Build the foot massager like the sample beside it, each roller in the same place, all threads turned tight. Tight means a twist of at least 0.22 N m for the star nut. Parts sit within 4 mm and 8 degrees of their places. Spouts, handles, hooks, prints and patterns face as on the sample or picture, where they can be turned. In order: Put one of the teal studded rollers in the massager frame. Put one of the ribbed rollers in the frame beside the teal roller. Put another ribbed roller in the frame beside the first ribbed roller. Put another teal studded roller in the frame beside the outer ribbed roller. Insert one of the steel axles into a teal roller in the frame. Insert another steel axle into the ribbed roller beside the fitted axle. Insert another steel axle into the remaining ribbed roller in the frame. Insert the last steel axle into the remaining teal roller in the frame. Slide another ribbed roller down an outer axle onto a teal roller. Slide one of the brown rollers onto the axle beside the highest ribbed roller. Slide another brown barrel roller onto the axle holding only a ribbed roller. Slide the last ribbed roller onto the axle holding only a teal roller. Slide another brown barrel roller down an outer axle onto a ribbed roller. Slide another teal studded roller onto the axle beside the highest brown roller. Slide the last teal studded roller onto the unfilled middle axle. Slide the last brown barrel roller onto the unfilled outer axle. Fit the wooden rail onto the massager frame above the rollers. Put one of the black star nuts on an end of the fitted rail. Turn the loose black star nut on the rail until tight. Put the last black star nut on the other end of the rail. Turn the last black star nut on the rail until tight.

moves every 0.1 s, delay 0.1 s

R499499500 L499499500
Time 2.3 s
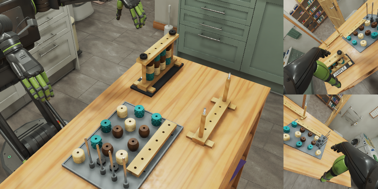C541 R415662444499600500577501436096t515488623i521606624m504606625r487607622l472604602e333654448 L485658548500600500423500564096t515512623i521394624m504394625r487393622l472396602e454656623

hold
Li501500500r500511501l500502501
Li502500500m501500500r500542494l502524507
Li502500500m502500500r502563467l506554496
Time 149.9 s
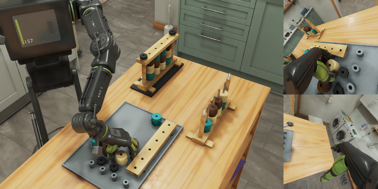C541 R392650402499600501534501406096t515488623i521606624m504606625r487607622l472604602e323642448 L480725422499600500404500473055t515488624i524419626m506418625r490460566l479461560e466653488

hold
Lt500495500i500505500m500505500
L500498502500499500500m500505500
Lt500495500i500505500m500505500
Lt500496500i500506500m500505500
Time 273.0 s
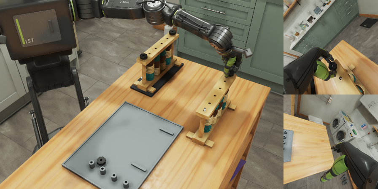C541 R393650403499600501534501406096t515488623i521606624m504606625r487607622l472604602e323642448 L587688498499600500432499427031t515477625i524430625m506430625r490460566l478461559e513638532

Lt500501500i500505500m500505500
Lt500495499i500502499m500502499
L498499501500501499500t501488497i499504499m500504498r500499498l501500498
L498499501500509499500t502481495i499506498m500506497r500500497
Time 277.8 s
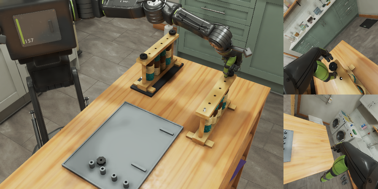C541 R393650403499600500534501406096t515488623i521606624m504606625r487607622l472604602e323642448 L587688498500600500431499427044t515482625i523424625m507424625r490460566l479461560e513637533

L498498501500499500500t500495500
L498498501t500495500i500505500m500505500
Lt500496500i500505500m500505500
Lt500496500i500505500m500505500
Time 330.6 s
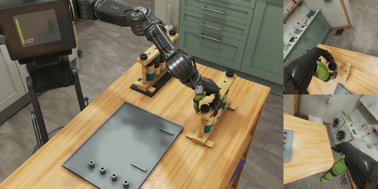C541 R393650403499600501534501406096t515488623i521606624m504606625r487607622l472604602e323642448 L555688447500600499406500467044t515482625i524424625m506424626r490460566l478461560e499637510

L498499502500499500500t500494500i499505500m500506500
hold
Lt500495500i500506500m500506500
Lt500495500i500505500m500506500
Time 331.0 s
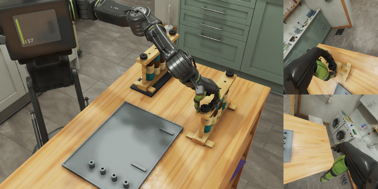C541 R393650402499600501534501406096t515488623i521606624m504606625r487607622l472604602e323642448 L555688447500600499406500466034t515478625i523429626m506429626r490460566l478461560e498637510

Lt500495500i500505500m500506500
Lt500499500i500506500m500506500
Lt500498499i500501500m500502499
L499499501500503500500t500491498i500503499m500504498r500500499l500500499
L498499501500514500500t501483496i499505498m500506497r500500497l501500497
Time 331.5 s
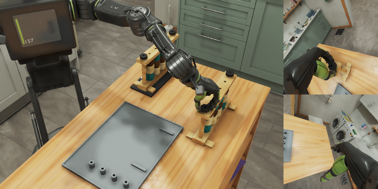C541 R393650403499600501534501406096t515488623i521606624m504606625r487607622l472604602e323642448 L555688447500600499406500466028t515477625i524433626m506434626r490460566l478461560e498637510

L498498501500526500500t502480495i499508498m500509497
L499498502500539500500i499508498r500500497l501499497e527489540
L499499501500548500500i499509497m500510496r500500497l501499497
L498499501499551500500t501482495r500500497
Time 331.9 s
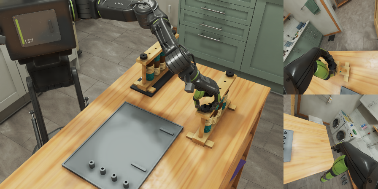C541 R393650402499600501535501406096t515488623i521606624m504606625r487607622l472604602e323642448 L555688447500600500400500501025t515474624i524433625m506434626r490460563l479461557e507634522

L498499501499551500500r500500497l500500498
L498498500499548500500
L498498500500543499500r500499497l500500498e506509516
L497498500500540499500
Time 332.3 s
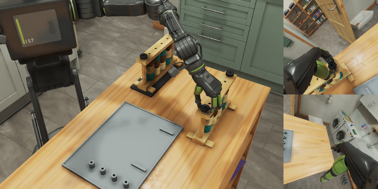C541 R393650403499600501534501406096t515488623i521606624m504606625r487607622l472604602e323642448 L555688447500600499427501568025t516474624i524433625m506434625r490460559l479460554e515636538

L497498500500539500500
L498498501499539500500m500509497r499499499l500499499
L497498501499538499500
L497498501500534499500
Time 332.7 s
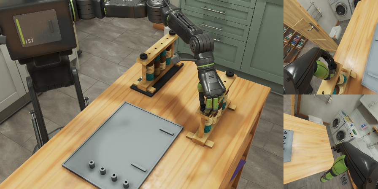C541 R393650403499600501534501406096t515488623i521606624m504606625r487607622l472604602e323642448 L555688447500600499475501597025t515474624i524433625m506434625r490459557l479460552e515641538

L497498501500523499500r500498499l500499499
L497498501499510500500
L497498501500503500500
hold
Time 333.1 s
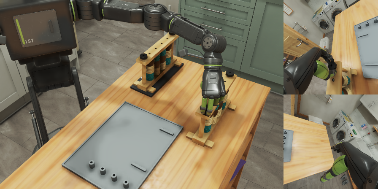C541 R393650402499600501534501406096t515488623i521606624m504606625r487607622l472604602e323642448 L555688447500600498509502600025t515474624i524433625m506434626r490457556l478458551e512644530

hold
L497498501500499499500t501484496i499508499m500508497
L497498501500497499500t500493499i499503500m500504499
L497498501500487500500t500501500i500499500m500499500
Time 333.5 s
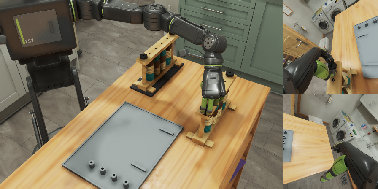C541 R393650403499600501534501406096t515488623i521606624m504606625r487607622l472604602e323642448 L555688447501600498509502600025t515474624i524434625m506434626r490457556l478458551e512643530

L498498501500476500500t500502500i500497500m500497500e509493521
L498499502500467500500t501503500i500495500m500495500
L498499501500463500500t502507500i500492500m500490500r500501502l500501501
L498499501499461500500m500493500r500502506l501502505e501485506
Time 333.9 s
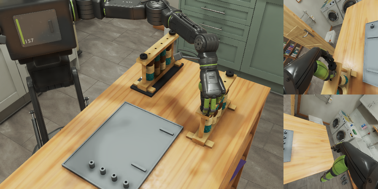C541 R393650403499600501535501406096t515488623i521606624m504606625r487607622l472604602e323642448 L554688447501600499478501598032t514477625i524431625m506431626r490457556l478458551e515641538

L499498500499460500500t500503500r500501505l500501504
L499498501500459501500r500501503l500501503
L499498501500456501500r500500502l500500502
L499498501500451500500r500500502
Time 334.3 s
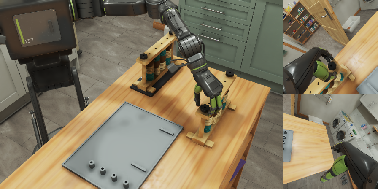C541 R393650403499600501534501406096t515488623i521606624m504606625r487607622l472604602e323642448 L554688447500600499429501570043t515482625i524425625m506424626r490459561l478460555e515635538

L499498501500448500500r500500502l501500502e479495457
L499499501500447500500r500500502
L498498501500453500500r500500502l500500502
L498499501500462501500r500500502l500500502
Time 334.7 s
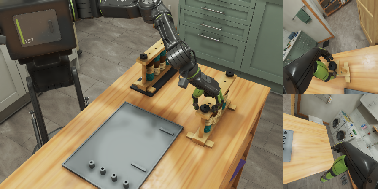C541 R393650403499600501534501406096t515488623i521606624m504606625r487607622l472604602e323642448 L555688447500600499400500504043t515482625i524425625m506424626r490459564l479461557e507633523

L498499502500476501500
L497500503500490500500r500501501
L498499503
hold
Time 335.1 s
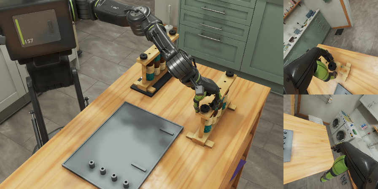C541 R393650402499600501535501406096t515488623i521606624m504606625r487607622l472604602e323642448 L555688447500600499406500467043t515482625i524425625m506424626r490459566l478461559e499636510

Lt500497499i500502500m500503499
L498499501500500500500t500494499i500505500m500506499
L498499501500499500500t500495500
Lt500496500i500505500m500505500
